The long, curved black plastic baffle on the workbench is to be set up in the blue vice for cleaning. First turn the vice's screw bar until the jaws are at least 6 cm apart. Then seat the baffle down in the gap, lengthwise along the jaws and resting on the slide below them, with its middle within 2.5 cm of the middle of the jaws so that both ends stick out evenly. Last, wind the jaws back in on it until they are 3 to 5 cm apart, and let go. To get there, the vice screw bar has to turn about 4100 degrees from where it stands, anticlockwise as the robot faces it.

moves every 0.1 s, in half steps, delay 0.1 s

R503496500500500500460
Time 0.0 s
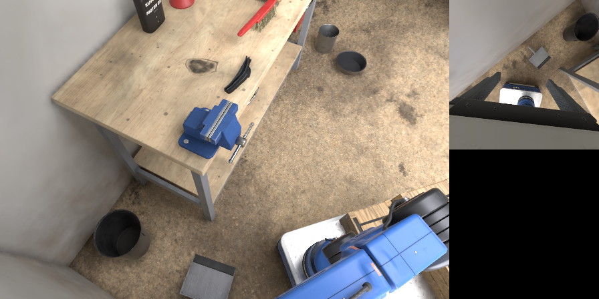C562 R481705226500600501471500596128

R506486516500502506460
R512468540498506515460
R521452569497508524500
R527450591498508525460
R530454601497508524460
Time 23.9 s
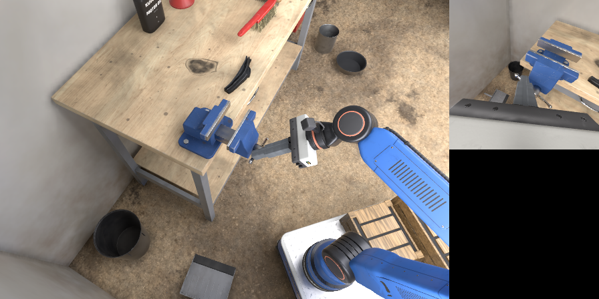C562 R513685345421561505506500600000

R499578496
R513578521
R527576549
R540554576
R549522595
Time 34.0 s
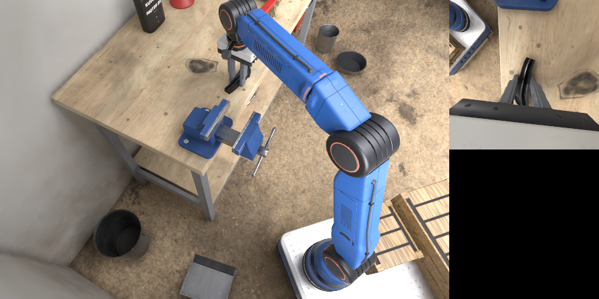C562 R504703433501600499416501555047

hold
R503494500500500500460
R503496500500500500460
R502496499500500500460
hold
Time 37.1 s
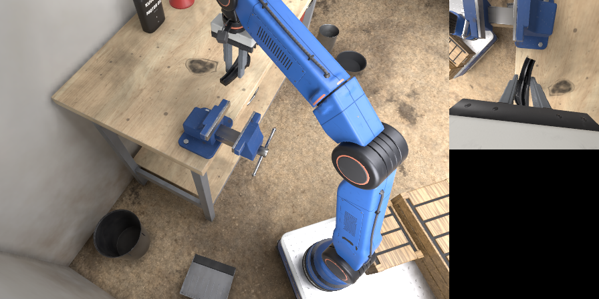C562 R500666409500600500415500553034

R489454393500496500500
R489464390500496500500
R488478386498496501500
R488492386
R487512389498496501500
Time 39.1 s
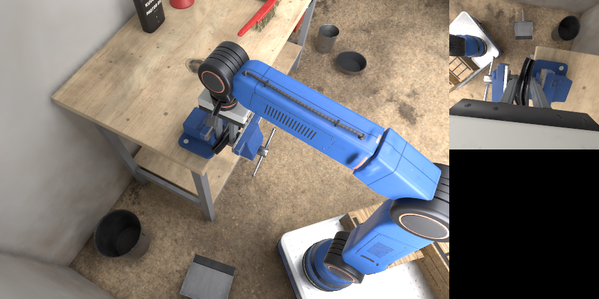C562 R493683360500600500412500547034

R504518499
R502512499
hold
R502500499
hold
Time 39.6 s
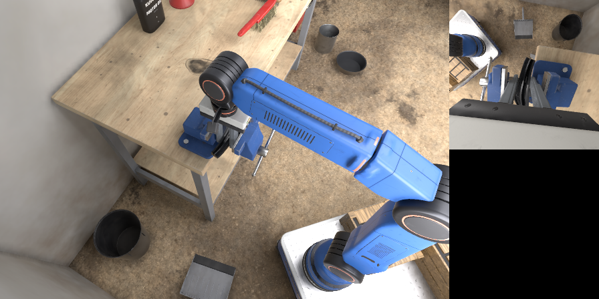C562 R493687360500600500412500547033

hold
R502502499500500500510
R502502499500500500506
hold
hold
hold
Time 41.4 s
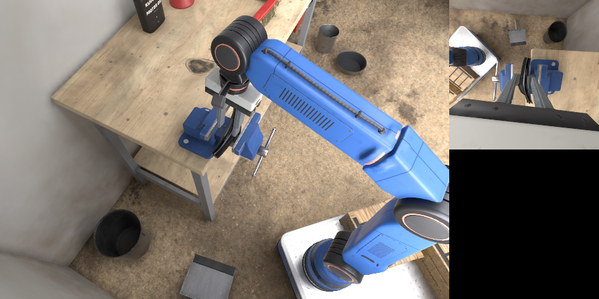C562 R496665359487599494420493560039

R539476484487530525500
R541482486487530525500
R542482484487530525500
R544484483486530523500
R543488486486530523500
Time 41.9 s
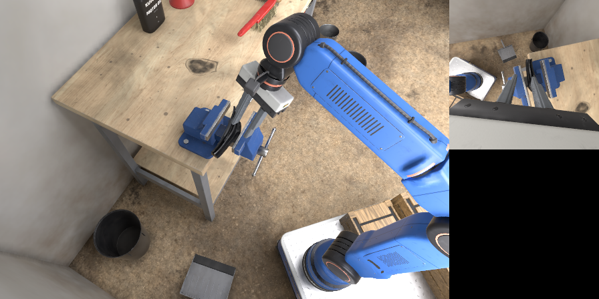C562 R506661355464593489442487580039

R543490486487530525500
R545492487489530523500
R545496487489530523500
R543500489486530523500
R542502487486530523500
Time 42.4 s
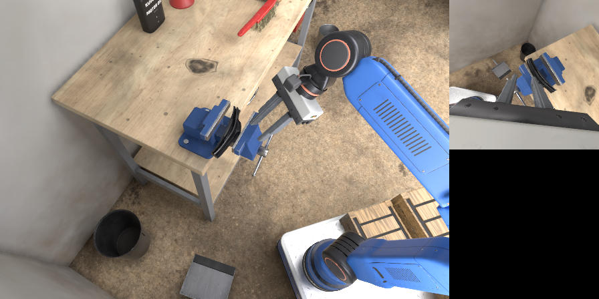C562 R516660352443582491468487594039

R540506488487530522500
R540510488489532523500
R536518492489532523500
R530528495487530522500
R523534499489526521500
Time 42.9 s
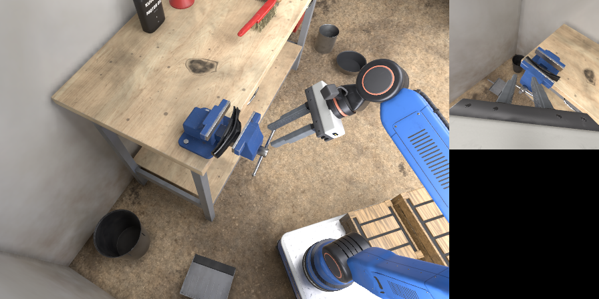C562 R525663350426567500496495600039

R513524499492516512500
R507508499498508504500
R503498500500502500500
hold
R501498502
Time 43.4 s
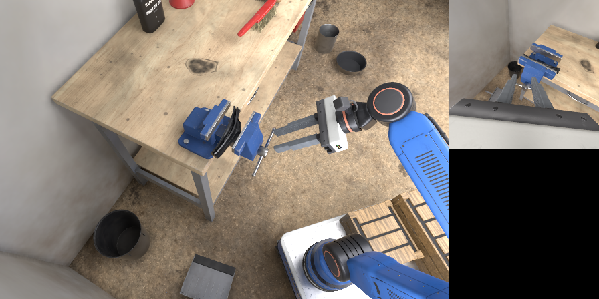C562 R527668350421561505506500600039

R497512505500500500461
R488534516
R481552530
R483554541
R497548551
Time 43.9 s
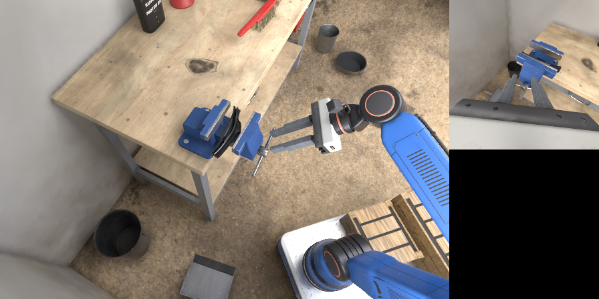C562 R524675354421561505506500600016

R516538558
R526540557
R525552547
R518566535
R509572516
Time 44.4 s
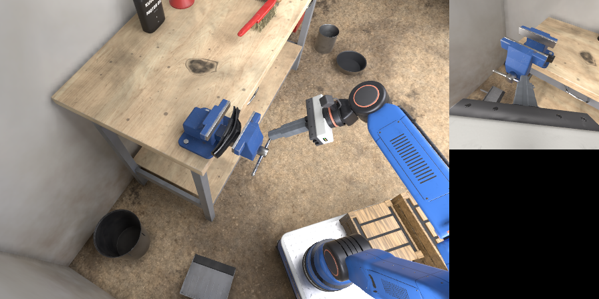C562 R528688366421561504505500600000

R498572491
R484572469
R467560441
R453538413
R448496402
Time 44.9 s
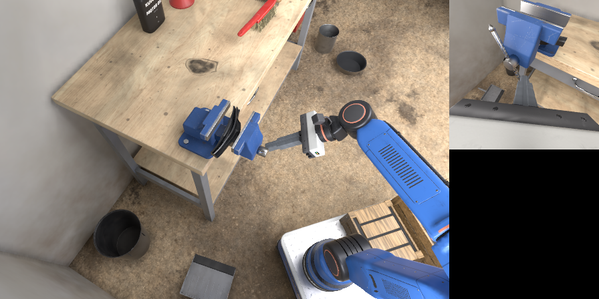C562 R524705360421561505507500600000

R454448405
R470410433
R489382472
R511380519
R530394561
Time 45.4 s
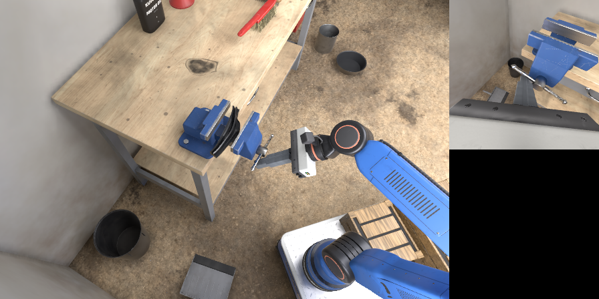C562 R516691346422563505507500600000

R541442589
R547494602
R543530595
R532556570
R516566534
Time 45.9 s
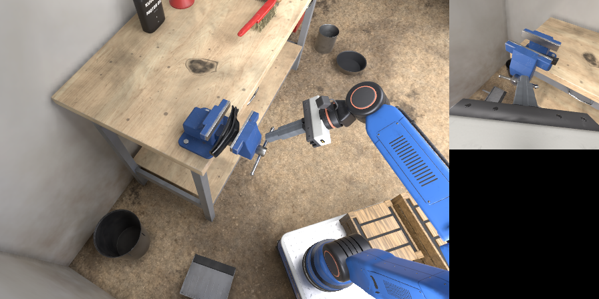C562 R526686365421562504505501600000

R504570507
R491572484
R476572457
R461554431
R449524406
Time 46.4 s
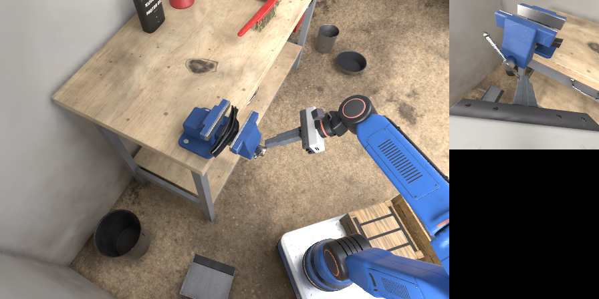C562 R524703362421561505506500600000

R450476403
R458428412
R478396448
R498378491
R519384537
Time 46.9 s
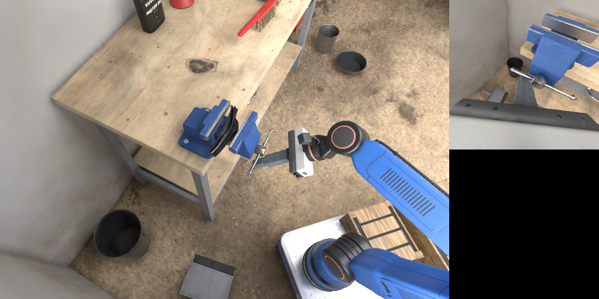C562 R515694346423563506507500600000

R535408576
R546464595
R547512599
R540542588
R525564558
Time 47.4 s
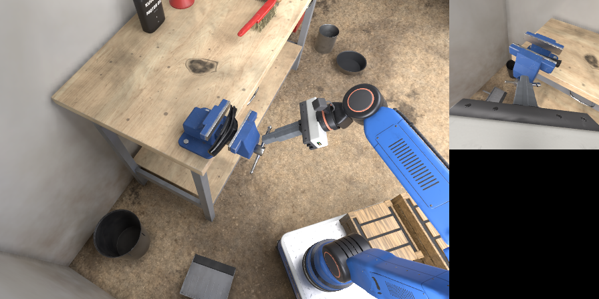C562 R524686365421561503505502600000

R510570526
R500572500
R486570475
R468566445
R454544418
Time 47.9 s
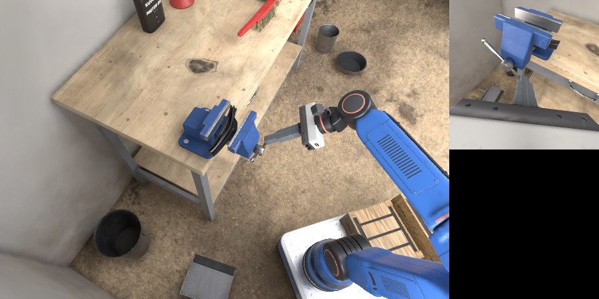C562 R523703364421561505506500600000

R447506400
R452456406
R467412426
R485386465
R506378510
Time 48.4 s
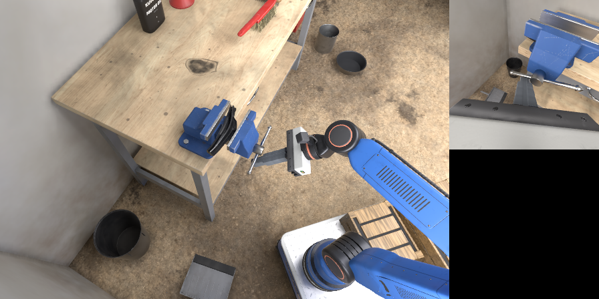C562 R513697347422562506507500600000

R525394553
R542434588
R547484599
R546524598
R533554577
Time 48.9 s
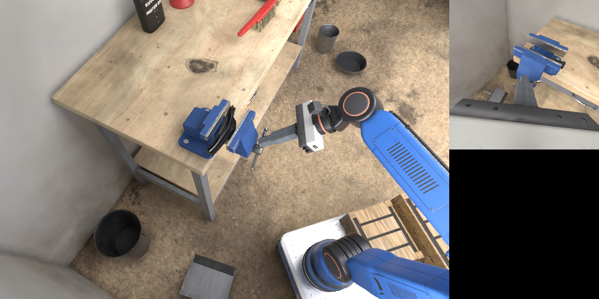C562 R522684363422562503505502600000

R518568548
R503570516
R494572490
R478568463
R463558434
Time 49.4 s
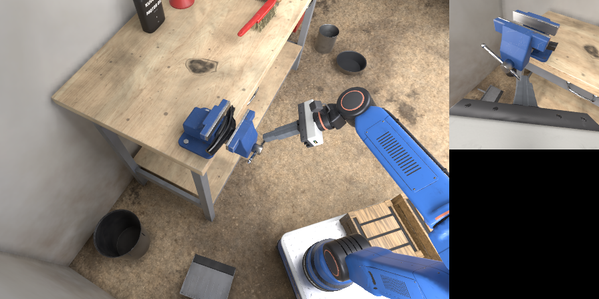C562 R523700367421561505506500600000

R462540429
R479520455
hold
hold
hold
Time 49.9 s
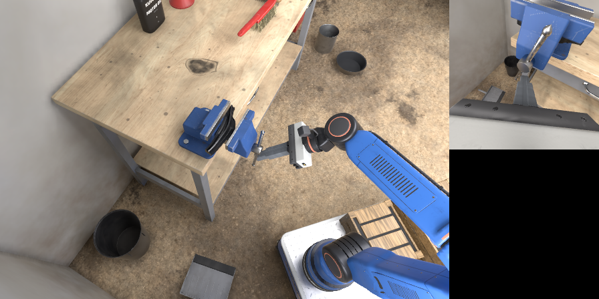C562 R517707357421562505506500600000

R480472462
R462446429
R464406428
R483382462
R506380510
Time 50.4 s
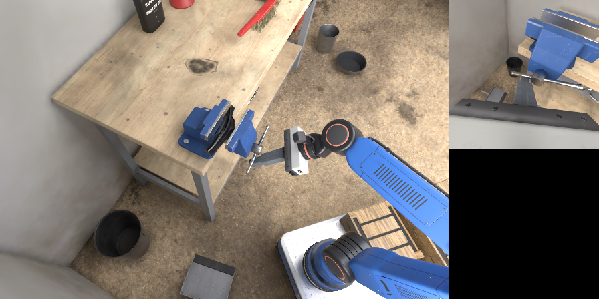C562 R512697348423563506507499600000

R525388550
R541432586
R549482601
R546524598
R536552577
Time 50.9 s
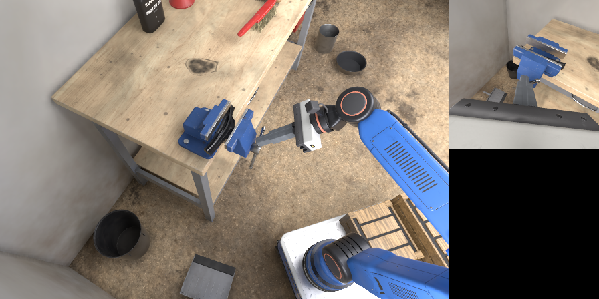C562 R520682362422562503505501600000

R518570542
R509574516
R495574491
R482570468
R465556435
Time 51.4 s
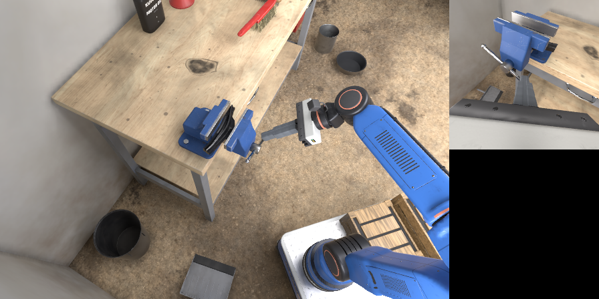C562 R522699368421561505506500600000

R452534412
R448488402
R456444408
R473402439
R492380478
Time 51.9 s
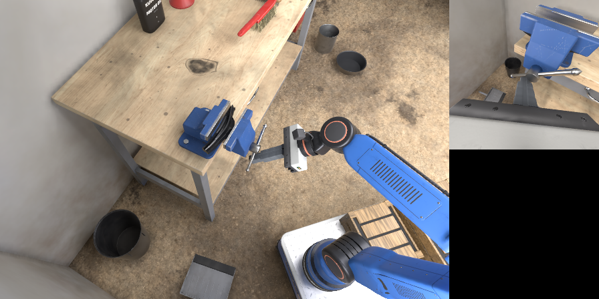C562 R511698349422562506507499600000

R514380528
R533400564
R545454594
R549500601
R544534592
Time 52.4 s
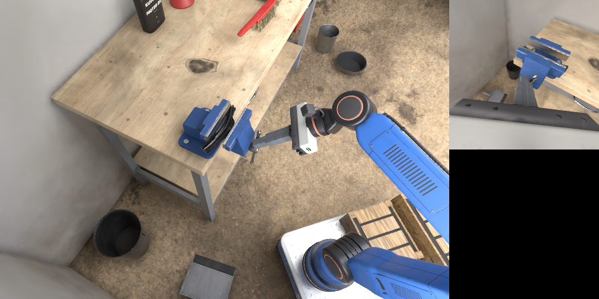C562 R517682359422562503505501600000

R530560564
R514570528
R502570506
R487572479
R473570454
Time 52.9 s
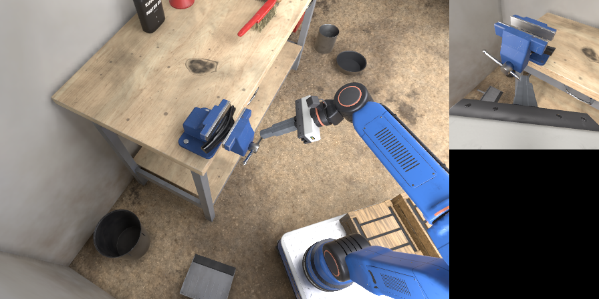C562 R521697370421561504506500600000

R458550425
R448518404
R450468403
R460424415
R482392455
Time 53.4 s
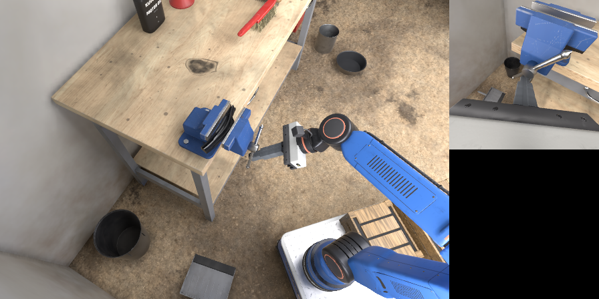C562 R511702352422562506507499600000

R500376497
R521386545
R537414579
R546474598
R549516601
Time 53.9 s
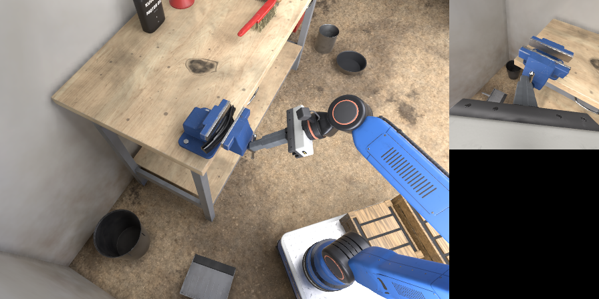C562 R514682357422563504505501600000

R538546583
R524564551
R507570517
R496572495
R481572469
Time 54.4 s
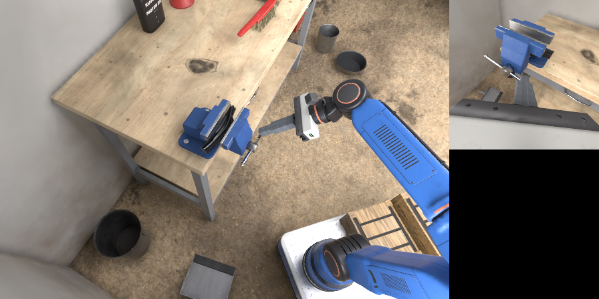C562 R520695371421561504506500600000

R467564441
R455538415
R447500400
R454448408
R468408430
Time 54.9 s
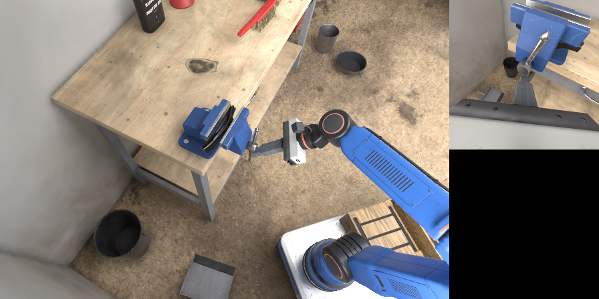C562 R510704355421561506507499600000

R490384474
R507378508
R516404512
R520444501
R529466485
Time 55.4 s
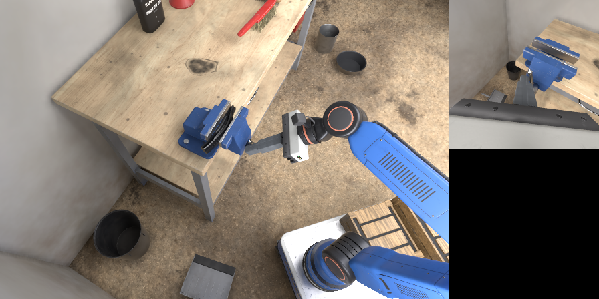C562 R510682351422562505506500600000

R537460478
R538448480
R531444484
R519460491
hold
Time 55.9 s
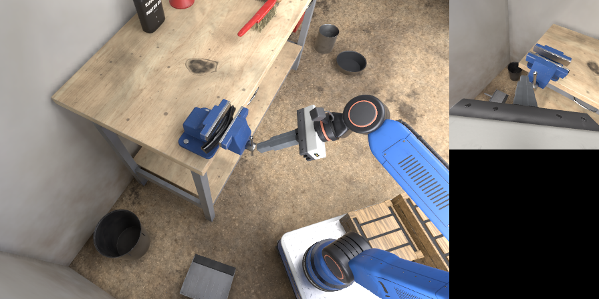C562 R517672347421562505506500600000

hold
hold
hold
R506468498500500500540
R512438495500500500540
R515420492500500500540
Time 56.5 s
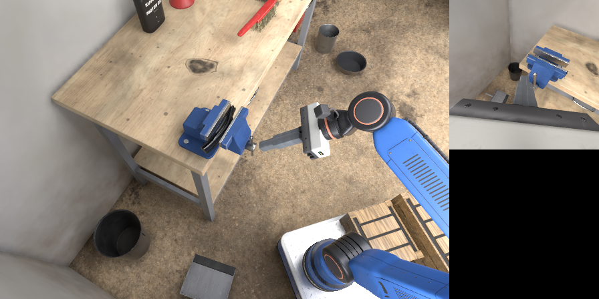C562 R518668347421562505506500600000

R513428494500500500540
R507452496500500500540
R504478499500500500540
R502494499498498501540
R502496499498498501538
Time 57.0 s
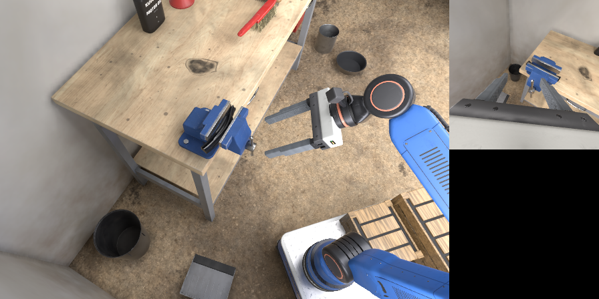C562 R520656346422562505506500600105

hold
hold
R503498500
hold
hold
hold
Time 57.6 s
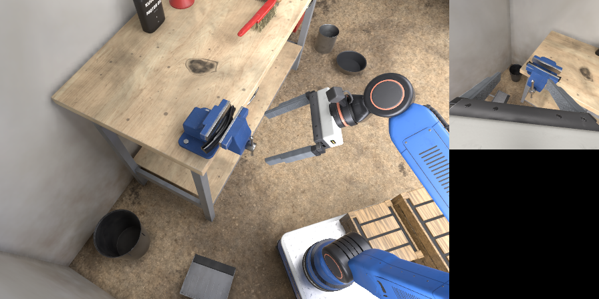C562 R520656346421562504506500600128

hold
hold
hold
hold
hold
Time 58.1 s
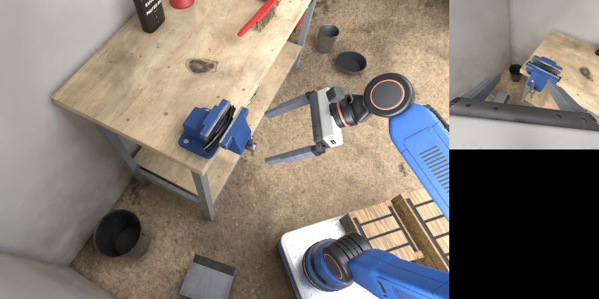C562 R520656346421562504506500600128

hold
hold
hold
hold
hold
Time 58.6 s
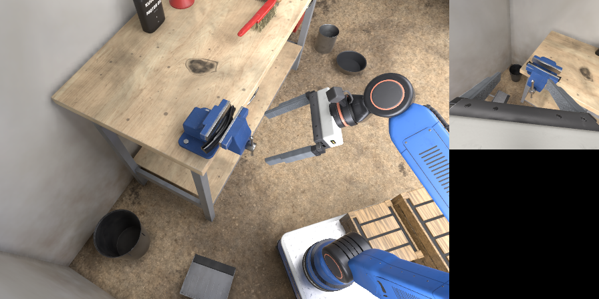C562 R520656346421562504506500600128

done
